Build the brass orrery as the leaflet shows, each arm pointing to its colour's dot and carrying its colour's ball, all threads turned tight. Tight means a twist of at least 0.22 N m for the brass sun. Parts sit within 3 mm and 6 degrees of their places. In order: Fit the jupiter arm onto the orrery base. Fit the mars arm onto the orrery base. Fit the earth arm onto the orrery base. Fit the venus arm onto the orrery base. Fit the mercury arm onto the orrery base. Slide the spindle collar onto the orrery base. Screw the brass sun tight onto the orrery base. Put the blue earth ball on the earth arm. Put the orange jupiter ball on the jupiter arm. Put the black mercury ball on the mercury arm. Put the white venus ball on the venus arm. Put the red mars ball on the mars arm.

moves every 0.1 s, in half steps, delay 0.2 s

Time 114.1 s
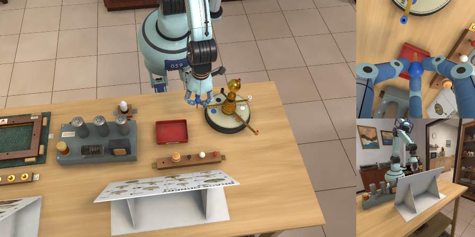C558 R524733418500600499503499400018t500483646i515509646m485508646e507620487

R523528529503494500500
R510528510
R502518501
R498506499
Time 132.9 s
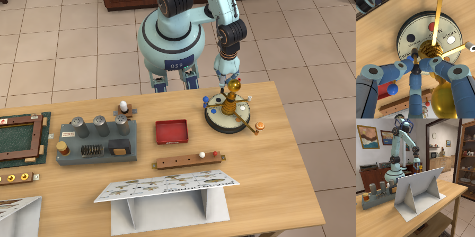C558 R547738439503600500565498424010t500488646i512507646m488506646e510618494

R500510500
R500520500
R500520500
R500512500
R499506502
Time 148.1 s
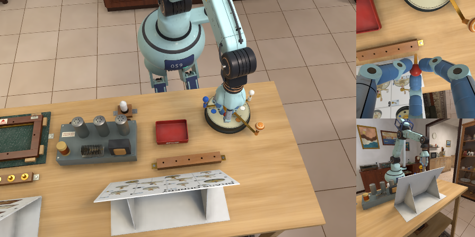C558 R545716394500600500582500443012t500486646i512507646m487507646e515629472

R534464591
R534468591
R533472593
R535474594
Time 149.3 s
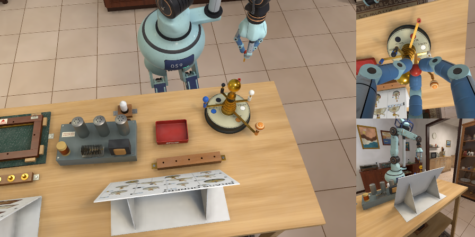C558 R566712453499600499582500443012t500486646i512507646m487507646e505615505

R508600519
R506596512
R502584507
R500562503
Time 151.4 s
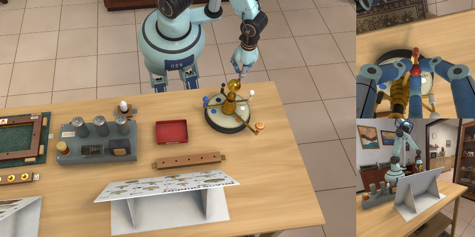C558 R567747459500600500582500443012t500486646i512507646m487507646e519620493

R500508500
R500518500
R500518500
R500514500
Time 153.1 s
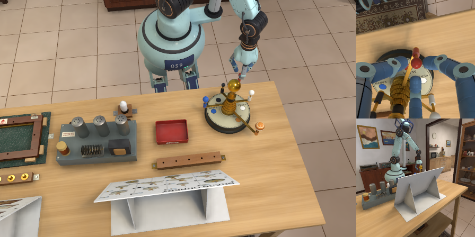C558 R567746459500600500582500443026t500479646i518510646m481511647e518620494

R493454499t500482500i516509500
R493454499
R490456500i504502500
R490456500
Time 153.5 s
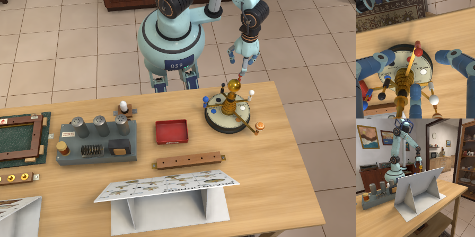C558 R566734459500600500582500443070t500456646i537521647m463522647e511617500

R490454500
R490454500
R487456500
R487456500
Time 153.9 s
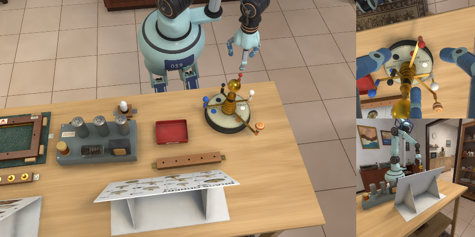C558 R564725459500600500582500443074t500455646i539523647m461523646e506615504

R487456500
R487456500
R488456498
R487456500
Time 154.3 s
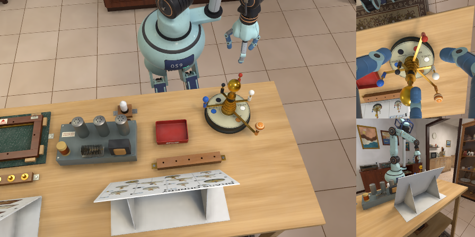C558 R561715459500600500582500443075t500455646i539523647m461523646e501614509

R489464501
R493472499
R496484499
hold
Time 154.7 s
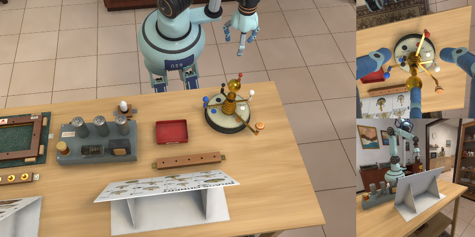C558 R558705459500600500582500443075t500455646i539523647m460523646e496614513

hold
hold
hold
hold
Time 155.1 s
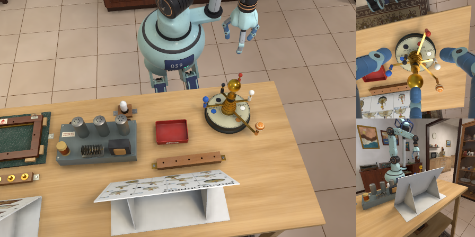C558 R558704459500600500582500443075t500455646i539523647m460523646e496614513

hold
hold
hold
hold
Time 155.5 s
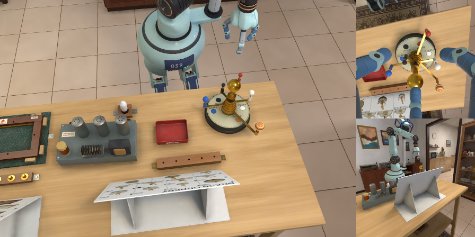C558 R558704459500600500582500443075t500455646i539523647m460523646e496614513

hold
hold
hold
hold
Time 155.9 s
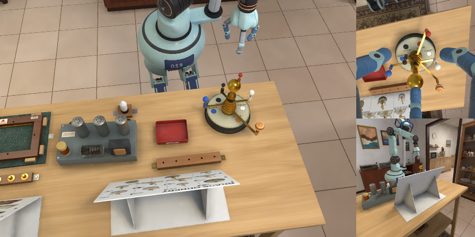C558 R558704459500600500582500443075t500455646i539523647m460523646e496614513

done
